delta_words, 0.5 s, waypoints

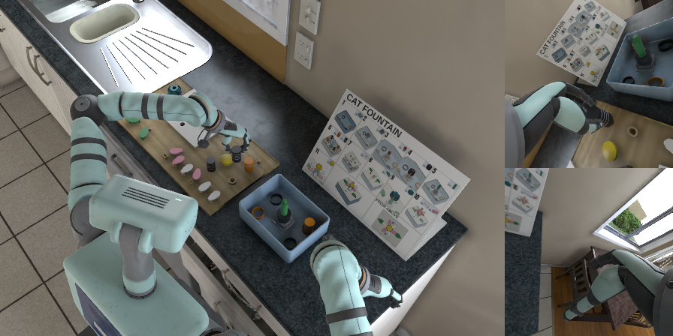R 243 984 388, 0 100 0, 100 0 -7, 81, tips 13 -10 103, 18 89 104, 3 90 105. L -46 1111 888, 0 100 0, -98 0 -22, 23, tips 13 -22 105, 20 -57 105, 5 -57 106. Base. Camera 1269, 0 80 59, 100 0 0

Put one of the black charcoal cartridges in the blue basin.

R right 1 near 1 L right 93 down 16 near 64 cw 16 tipright 1 close 15t499490498i499505499m500506498 B500500500
